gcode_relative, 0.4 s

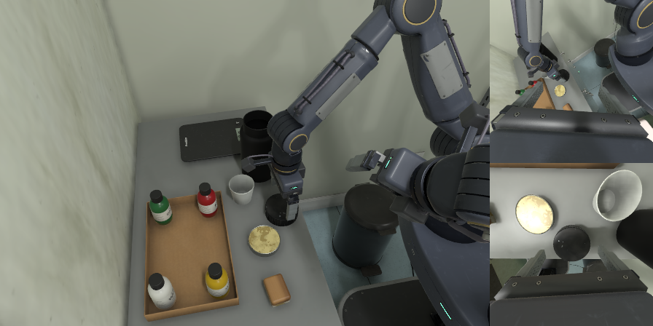R 450 -258 69, 0 0 -100, 10 -100 0, 104. L 356 -44 355, -3 -65 -76, -78 49 -39, 110. Camera 616 251 771, -10 -67 -73, -98 17 -3

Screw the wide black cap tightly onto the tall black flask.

T1 G91 G1 X-0.4 Y-0.8 Z-26.9 A0.0 B0.0 C0.5 S104.0
